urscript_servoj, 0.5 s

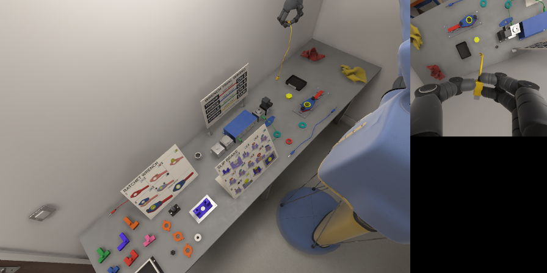R joints 133 44 -135 87 -79 30 60, 823 -476 1348, 1 0 -100, 44 90 0, 7, tips 0 -16 158, 15 12 159, -15 15 160. Torso joints 870. Base. Camera 128 716 2245, 46 -26 -85, -67 -72 -14
servoj([2.3212, 0.7607, -2.3563, 1.5118, -1.3794, 0.5156, 1.0444])
rq_move(243)
set_thumb([0.000, -0.016, 0.158])
set_index([0.015, 0.012, 0.159])
set_middle([-0.015, 0.015, 0.160])
set_torso([0.870])
set_base([0.000, 0.000, 0.0000])

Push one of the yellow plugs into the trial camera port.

servoj([2.3200, 0.7606, -2.3557, 1.5120, -1.3788, 0.5150, 1.0452])
rq_move(254)
set_thumb([0.000, 0.000, 0.148])
set_index([0.015, 0.000, 0.152])
set_middle([-0.015, -0.001, 0.151])
set_base([0.000, 0.000, 0.0003])
